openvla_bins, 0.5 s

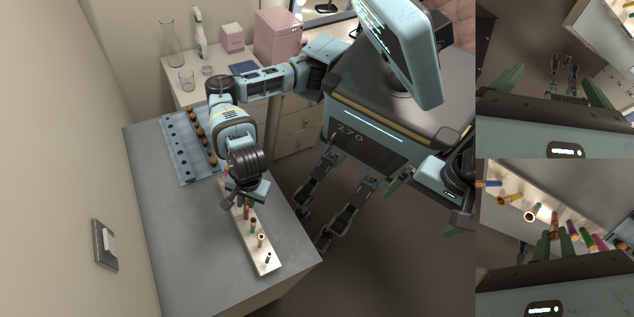R 27 127 722, 2 58 82, -91 -32 24, 19. L 367 106 503, 1 58 82, -73 -56 40, 110. Base. Camera 818, -1 -58 -82

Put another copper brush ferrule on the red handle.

127 136 140 128 128 128 0 128 128 128 128 128 128 255 128 128 128
